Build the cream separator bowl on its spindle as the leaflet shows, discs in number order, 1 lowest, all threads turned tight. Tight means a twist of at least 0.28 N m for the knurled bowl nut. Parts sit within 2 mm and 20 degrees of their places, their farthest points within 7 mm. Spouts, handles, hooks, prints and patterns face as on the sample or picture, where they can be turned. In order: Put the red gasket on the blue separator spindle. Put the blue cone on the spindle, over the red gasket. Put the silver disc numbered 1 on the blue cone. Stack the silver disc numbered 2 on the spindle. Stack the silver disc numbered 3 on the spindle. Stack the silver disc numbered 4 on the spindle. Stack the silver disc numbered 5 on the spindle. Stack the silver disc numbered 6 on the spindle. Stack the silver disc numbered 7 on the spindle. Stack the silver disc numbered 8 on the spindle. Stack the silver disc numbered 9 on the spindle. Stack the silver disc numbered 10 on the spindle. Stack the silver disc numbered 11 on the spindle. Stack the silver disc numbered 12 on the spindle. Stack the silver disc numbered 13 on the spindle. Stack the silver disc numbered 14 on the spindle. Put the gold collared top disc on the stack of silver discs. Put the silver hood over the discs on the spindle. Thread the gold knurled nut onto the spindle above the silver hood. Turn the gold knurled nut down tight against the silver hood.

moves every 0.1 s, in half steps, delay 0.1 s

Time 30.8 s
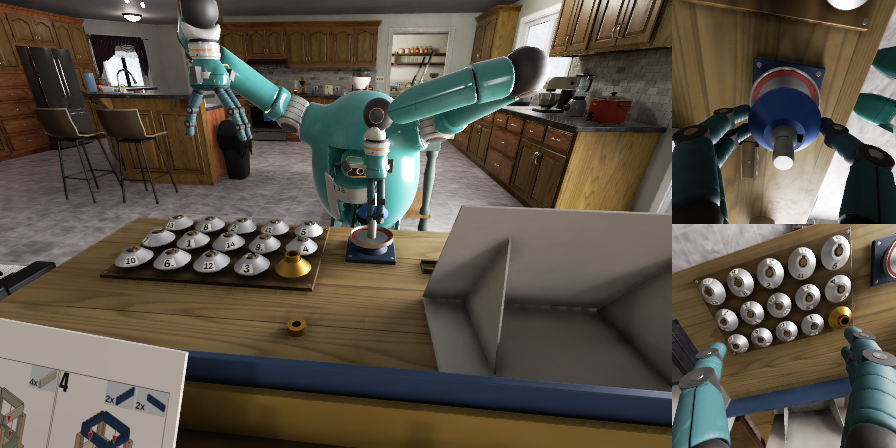C525 R434532437501600500595499469126t500425646i512574647m488574647e407488506 L525585439500600499503501600072t500546646i512457646m488457647e595503428

L498540499t500496500i500503500m500503500
L500530500t500501500i500499500m500499500
L500514500502498501500t500502500i500498500m500498500
Lt500503500i500497500m500497500
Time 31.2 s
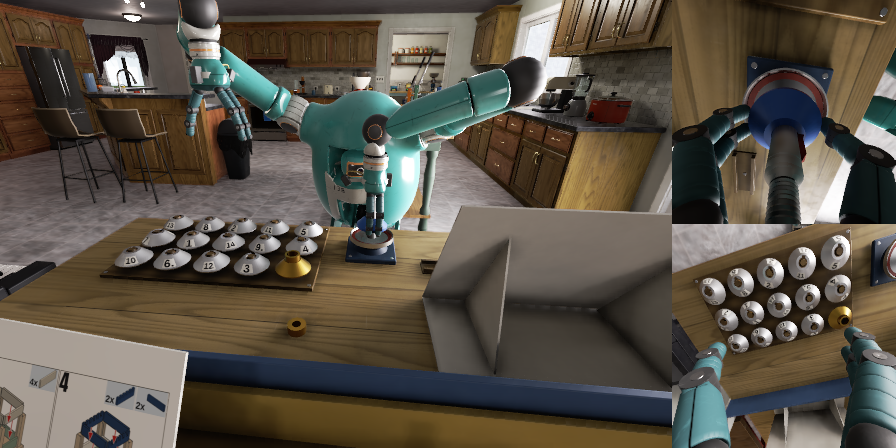C525 R434532437501600500595499469126t500425646i512574647m488574647e407488506 L525591439500600499502501600076t500548646i512455646m488456647e594506426

L500498500500500500500t500503500i500496500m500496500
L500500500i500496500m500496500
Lt500501500
Lm500498500
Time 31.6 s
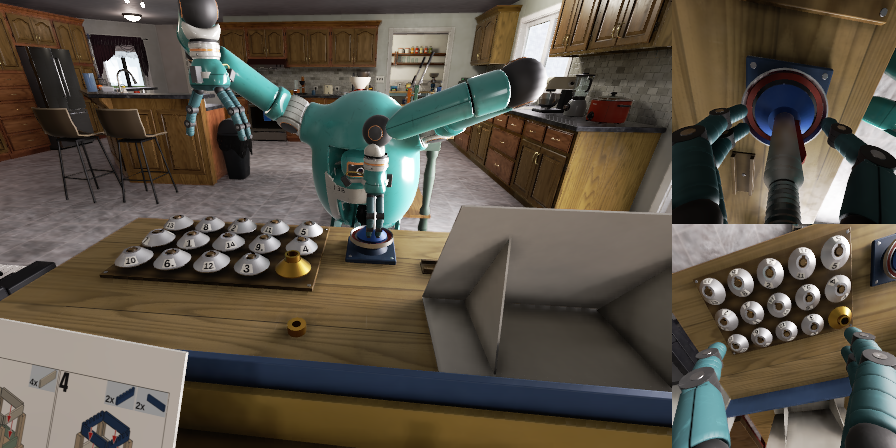C525 R434532437501600500595499469126t500425646i512574647m488574647e407488506 L525591439500600499503501600082t500551646i512452647m488452647e594506426

R497504500500498500500t500504500i500496500m500496500 L503496500
R490520503500490500500t500512500i500488500m500488500 L518480499e523484513
R479538504500482500500 L538464500
R469556507500474500500t500510499i500490499m500490499 L557456499
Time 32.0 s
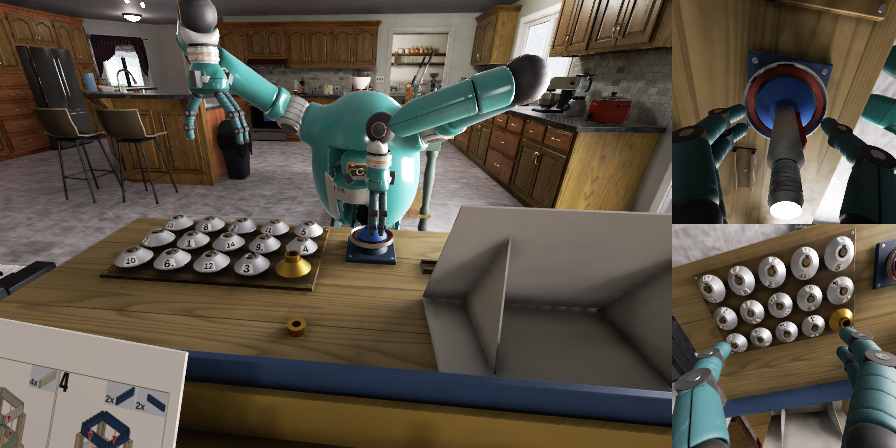C525 R432536437501600500597499475111t500435646i512563647m488563647e405490507 L529587438500600499502501600083t500551646i512451646m488451647e600504429

R465568506500468500500t500507499i500491499m500491499 L572452496
R462576506500464500500t500506500i500496500m500496500 L583454479
R461574508500464500500t500503500 L585460463t500495500i500504500m500504500e594504556
R461574508500464500500t500504502i500492501m500492501 L585462453t500487500i500512500m500511500e582508557
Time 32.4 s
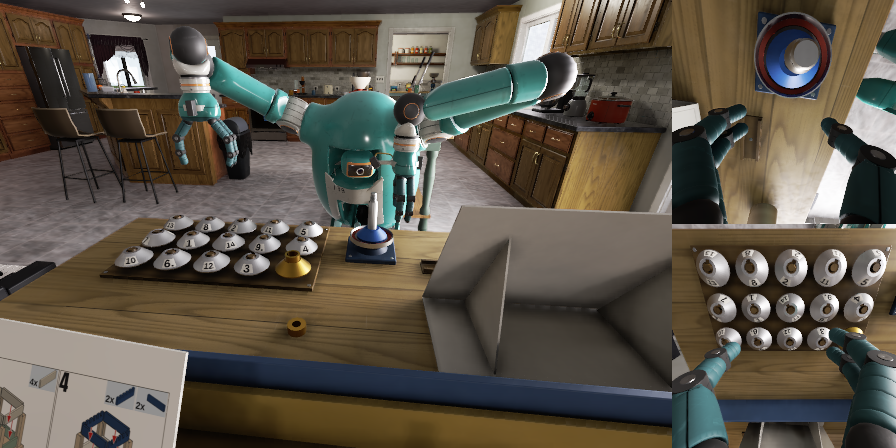C525 R424552439501600500600499501097t500443646i512557647m488557647e399497510 L546577434499600499502501600082t500550646i512452646m488452647e620504439

R462574506500466500500t500499500i500497500m500497500 L583464446i500512500m500511500e569512554
R459576506502466501500t500501500i500498500m500498500 L583466443i500505500m500505500
R459574506500466500500t500516500i500489500m500489500 L582464445i500504500m500504500
R461574508500464500500t500502500i500501500m500501500e487522510 L584464444t500497500i500503500m500503500
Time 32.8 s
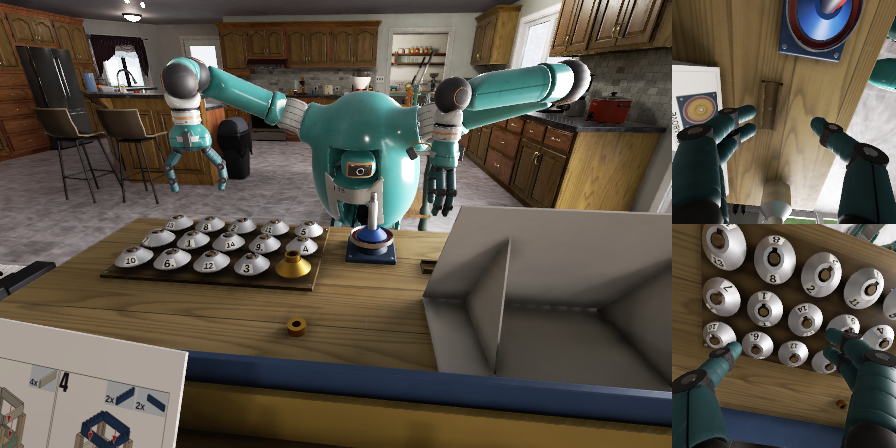C525 R415568440501600500596499527087t500447646i512551647m488551647e394504512 L564569422499600500502500600060t500538646i512462647m488461647e634507451

R463574509500464500500t500498499 L583464446t500499500i500502500
R464576507500466500500 L582464445
R465580506500466500500 L578466446
R475572503500468500500 L562474457
